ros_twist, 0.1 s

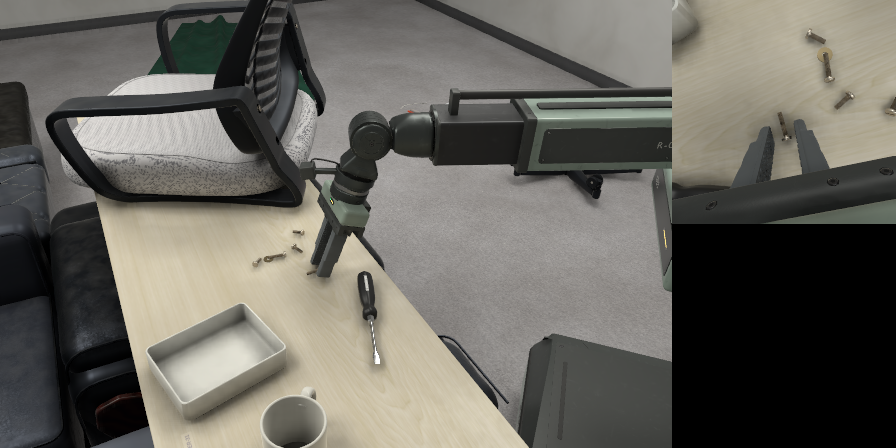R 703 294 17, 26 22 -94, 64 -77 0, 26. Camera 384 1069 693, 29 -77 -57, -94 -35 0

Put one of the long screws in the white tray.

twist: {linear: {x: 0.001, y: 0.005, z: -0.005}, angular: {x: -0.01, y: 0.04, z: 0.02}}
gripper: {position: 0.000}
